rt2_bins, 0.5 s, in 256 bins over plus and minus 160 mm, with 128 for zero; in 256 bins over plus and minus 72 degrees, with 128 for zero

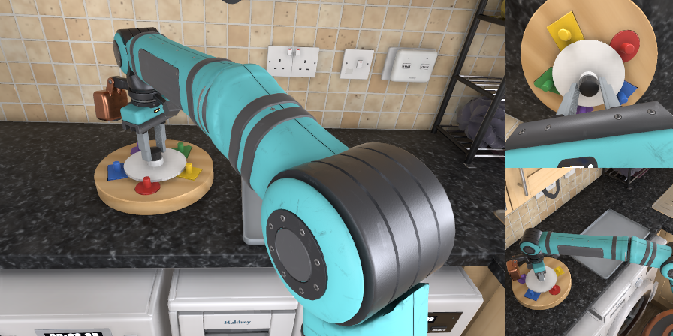R 725 364 80, 0 0 -100, -85 53 0, 38. Camera 49 201 476, 83 -8 -55, -7 -100 5

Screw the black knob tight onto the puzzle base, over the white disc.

0 128 128 128 127 128 230 168
